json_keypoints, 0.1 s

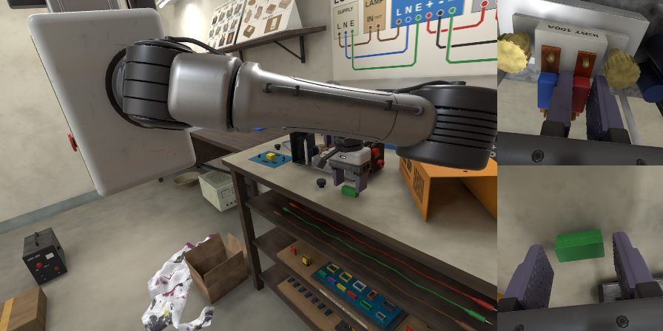R 479 -194 37, -1 -1 -100, -5 100 -1, 58. L 618 -23 80, 0 0 -100, -5 100 0, 17. Base. Camera -73 -613 395, 47 80 -37, 82 -55 -16
{"right": {"points": [480.1, -193.5, 157.3, 481.4, -233.0, 37.6, 477.5, -155.4, 37.1]}, "left": {"points": [617.7, -23.2, 199.9, 617.1, -4.8, 80.0, 619.0, -41.4, 79.9]}, "base": [0.0, 0.0, 0.000]}

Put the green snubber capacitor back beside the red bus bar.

{"right": {"points": [479.6, -194.1, 143.3, 481.6, -233.4, 23.5, 477.6, -155.8, 23.1]}, "left": {"points": [618.1, -24.3, 200.7, 617.4, -0.5, 80.8, 619.8, -48.0, 80.7]}, "base": [0.0, -0.1, 0.000]}
